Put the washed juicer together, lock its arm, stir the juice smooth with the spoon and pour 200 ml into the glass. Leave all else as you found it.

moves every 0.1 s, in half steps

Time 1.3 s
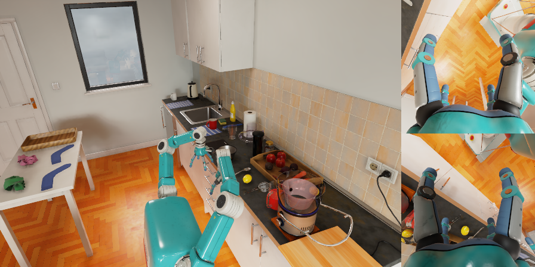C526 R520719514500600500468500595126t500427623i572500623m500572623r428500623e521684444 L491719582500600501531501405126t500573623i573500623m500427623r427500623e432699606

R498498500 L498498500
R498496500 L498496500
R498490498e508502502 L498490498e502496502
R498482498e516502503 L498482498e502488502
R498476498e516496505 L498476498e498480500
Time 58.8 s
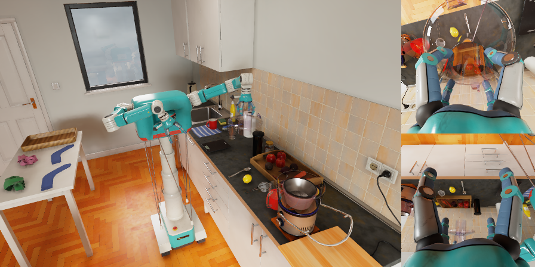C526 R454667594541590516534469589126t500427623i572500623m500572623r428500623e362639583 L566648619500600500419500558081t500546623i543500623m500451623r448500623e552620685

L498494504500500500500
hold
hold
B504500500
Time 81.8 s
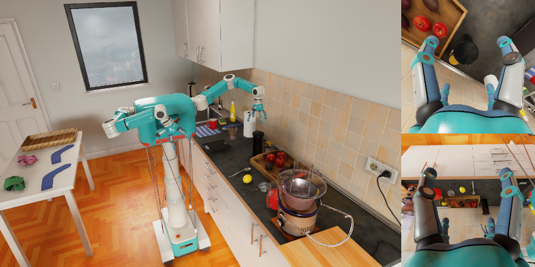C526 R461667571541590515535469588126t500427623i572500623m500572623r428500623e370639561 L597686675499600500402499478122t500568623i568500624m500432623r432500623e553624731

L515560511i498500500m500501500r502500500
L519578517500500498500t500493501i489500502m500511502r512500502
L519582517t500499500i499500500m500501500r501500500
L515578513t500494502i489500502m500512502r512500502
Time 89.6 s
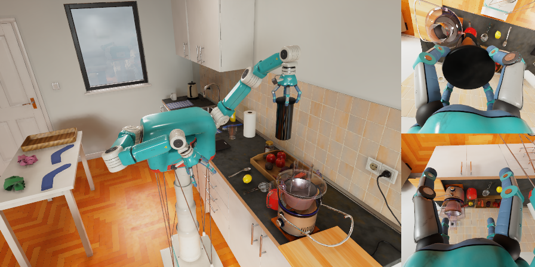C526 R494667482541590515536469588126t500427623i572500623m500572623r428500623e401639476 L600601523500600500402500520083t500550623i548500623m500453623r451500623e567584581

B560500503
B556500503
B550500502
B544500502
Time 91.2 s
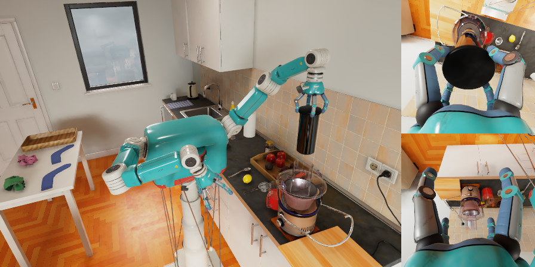C526 R507667447541590515536469588126t500427623i572500623m500572623r428500623e415639437 L613601489500600500402500520083t500550623i548500623m500453623r451500623e580584543

L503510510 B500500500
L507526516e528510536
L511542519e543520548
L513552521500498502500e547526547
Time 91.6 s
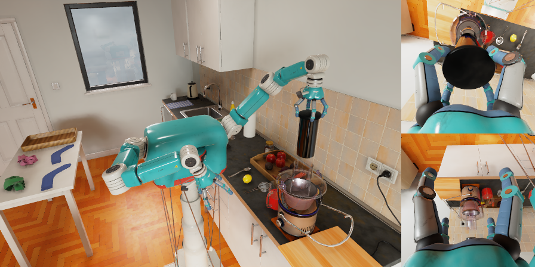C526 R507667447541590515536469588126t500427623i572500623m500572623r428500623e415639437 L614609492500600500402500520083t500550623i548500623m500453623r451500623e586586550

L507544516e536524534
L498528506e523516519
L496510500
hold
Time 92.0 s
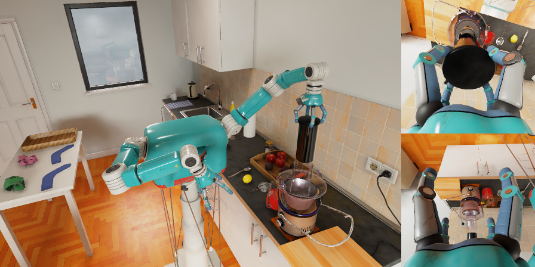C526 R507667447541590515536469588126t500427623i572500623m500572623r428500623e415639437 L615615493500600500402500520083t500550623i548500623m500453623r451500623e591589555

hold
hold
hold
L498502500
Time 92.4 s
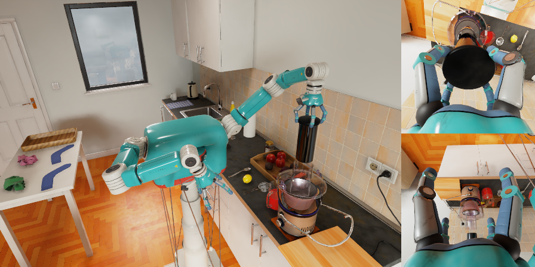C526 R507667447541590515536469588126t500427623i572500623m500572623r428500623e415639437 L615615493500600500402500520083t500550623i548500623m500453623r451500623e591589555

L498508498
L500510498e512512501
L498510498e514514499
hold
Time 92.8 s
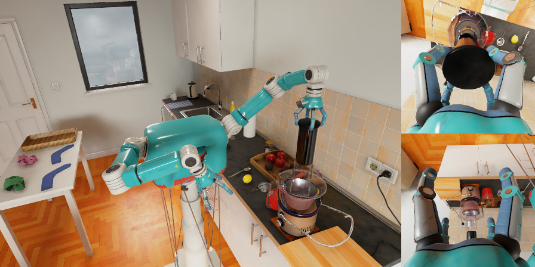C526 R507667447541590515536469588126t500427623i572500623m500572623r428500623e415639437 L614618492500600500402500520083t500550623i548500623m500453623r451500623e593591555

hold
L498496502i461499489r539499489
Li461499489r539499489
Li461499489r539499489
L500498502i461499489r539499489
L500500502i461499489r539499489
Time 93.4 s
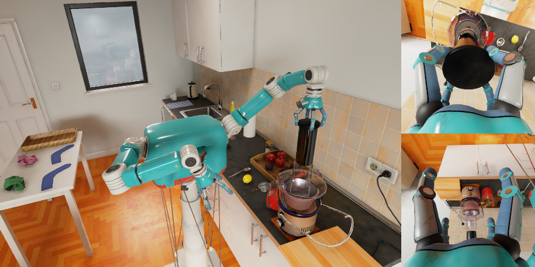C526 R507667447541590515536469588126t500427623i572500623m500572623r428500623e415639437 L614618492500600500402500520083t500550623i547500623m500453623r451500623e593592555

L498504502i461499489r539499489e510512501
L498506502i461499489r539499489e514514503
L500506504i461499489r539499489
L500506504i461499489r539499489
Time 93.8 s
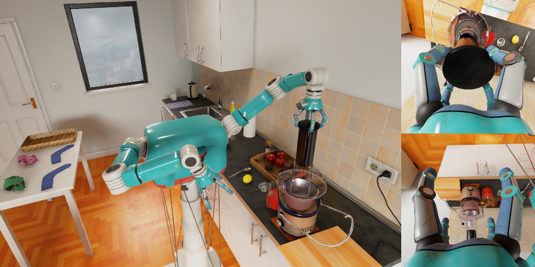C526 R507667447541590515536469588126t500427623i572500623m500572623r428500623e415639437 L615620492500600500402500520083t500550623i547500623m500453623r451500623e595594556

L498506502i461499489r539499489
L498506502i461499489r539499489
L500506502i461499489r539499489
L500502502i461499489r539499489
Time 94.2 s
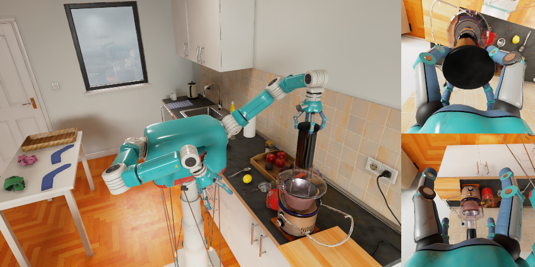C526 R507667447541590515536469588126t500427623i572500623m500572623r428500623e415639437 L615622492500600500402500520083t500550623i547500623m500453623r451500623e596594557

Li461499489r539499489
Li461499489r539499489
Li461499489r539499489
Li461499489r539499489
L498500502
L498512502
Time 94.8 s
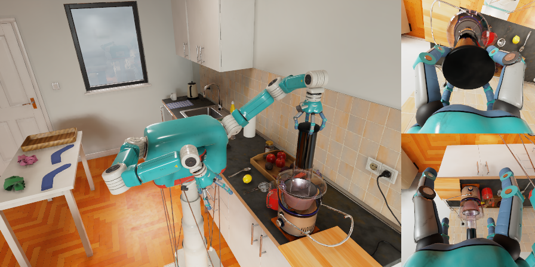C526 R507667447541590515536469588126t500427623i572500623m500572623r428500623e415639437 L614623492500600500402500520083t500550623i547500623m500453623r451500623e596595557

L500530504
L502552504
L502570502
L500578502502500500500
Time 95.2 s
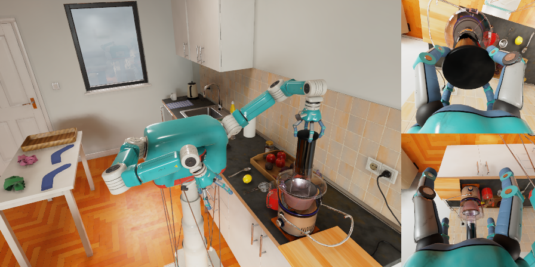C526 R507667447541590515536469588126t500427623i572500623m500572623r428500623e415639437 L615634492500600499402500520083t500550623i547500623m500453623r451500623e600599560

L500580504
L500580504
L500578504
L502570504
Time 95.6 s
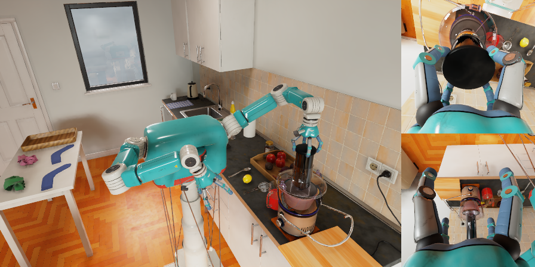C526 R507667447541590515536469588126t500427623i572500623m500572623r428500623e415639437 L614652492499600500402499520083t500550623i548500623m500453623r452500623e604605563

L502560504
L500544504
L502528504500498498500
L502516504
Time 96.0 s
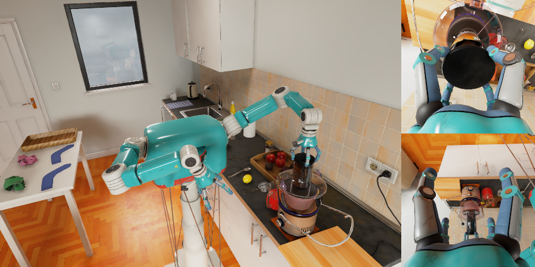C526 R507667447541590515536469588126t500427623i572500623m500572623r428500623e415639437 L614663492500600500402500520083t500550623i548500623m500453623r452500623e606608563

L502510504
hold
hold
L500496506500500500500
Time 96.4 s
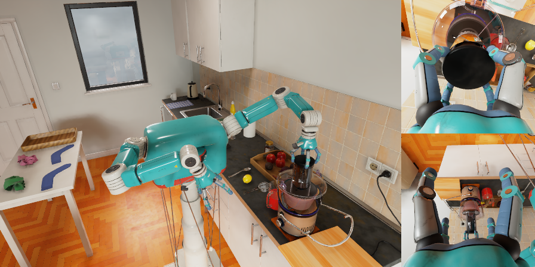C526 R507667447541590515536469588126t500427623i572500623m500572623r428500623e415639437 L614665492500600500402500520083t500550623i548500623m500453623r452500623e607609563

hold
L502496504
L502498504
L502500504
